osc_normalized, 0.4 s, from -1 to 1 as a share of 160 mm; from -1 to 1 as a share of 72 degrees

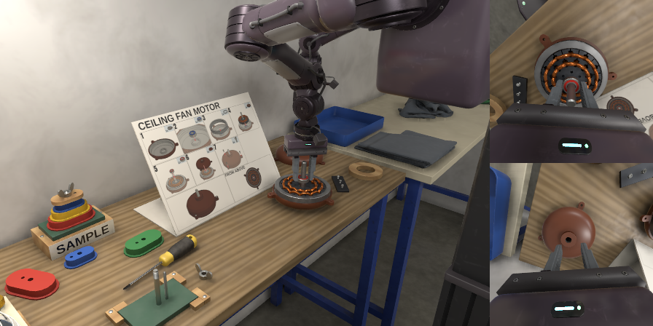R 573 -304 133, 0 1 -100, -53 85 0, 36. L 390 -59 75, 1 0 -100, 59 81 0, 34. Base. Camera -215 796 577, 64 -65 -41, -71 -70 1

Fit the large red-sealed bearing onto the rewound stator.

[0.000, 0.000, 0.000, 0.000, 0.000, 0.000, 0.34, 0.001, -0.001, 0.006, 0.000, 0.000, 0.000, 0.12, 0.000, 0.000, 0.000]
